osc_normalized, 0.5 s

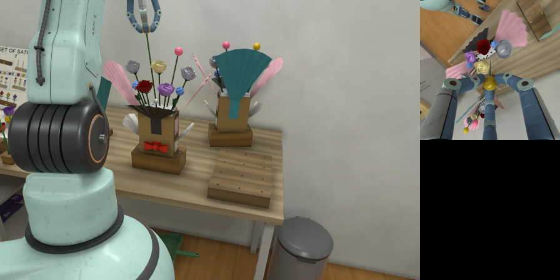R 465 -206 413, -18 -9 -98, 97 -16 -16, 21, tips 0 -18 146, 16 9 146, -16 9 146. Base. Camera -524 -73 570, 83 -31 -47, -31 -95 7

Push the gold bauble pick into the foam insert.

[-0.006, 0.001, -0.014, -0.015, 0.004, -0.018, 0.92, 0.000, 0.000, 0.000, 0.000, 0.000, 0.000, 0.000, 0.000, 0.000, 0.000, 0.000, 0.000]
